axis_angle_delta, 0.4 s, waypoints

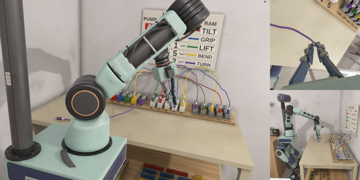R 489 -203 932, 11 -34 -93, 64 -69 33, 13. Camera -521 -281 1295, 92 24 -31, 28 -96 7

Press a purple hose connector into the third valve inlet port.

position: 8.0 2.4 -0.2; rotation: 0.57 -0.60 -0.56 25.0; gripper: 0.0
